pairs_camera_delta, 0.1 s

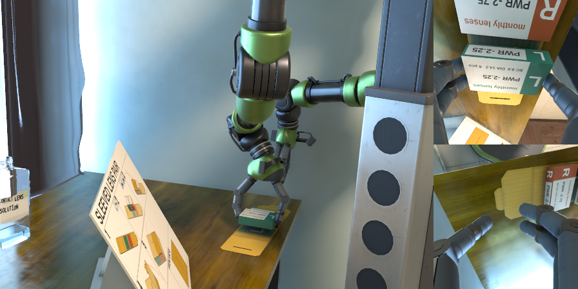R 180 94 1524, -17 98 -13, -31 -17 -93, 31, tips 0 -24 146, 12 24 147, -12 24 147. L 105 175 1336, -15 99 -5, 93 12 -33, 82, tips 0 50 145, 12 -49 146, -12 -50 147. Base. Camera 1272, 4 -97 -23

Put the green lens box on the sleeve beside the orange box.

R: position x=+0 y=+0 z=+0 thumb thumb_x=+0 thumb_y=+0 thumb_z=+0 index index_x=+0 index_y=+0 index_z=+0 middle middle_x=+0 middle_y=+0 middle_z=-1 | L: position x=-1 y=+4 z=+3 grip=-14 thumb thumb_x=+0 thumb_y=-9 thumb_z=+0 index index_x=+0 index_y=+9 index_z=+0 middle middle_x=+0 middle_y=+7 middle_z=+0 | base forward=+0 left=+0 turn_left=+0.0
